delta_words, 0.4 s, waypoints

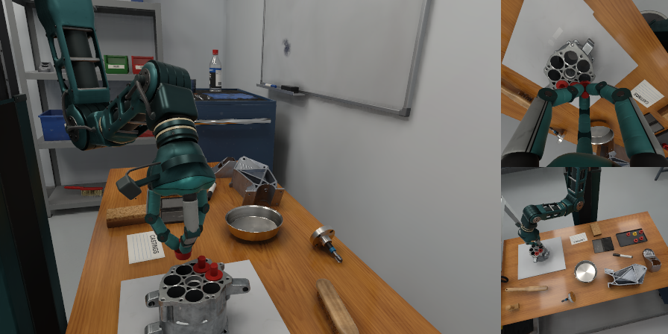R -96 271 438, 0 100 0, -47 0 88, 6, tips 0 -10 151, 10 6 151, -10 6 151. Base. Camera 427, 1 31 95, 100 -3 0

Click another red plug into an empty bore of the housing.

R down 10 near 2 open 18t500524484i469483475m531483474 B500500500
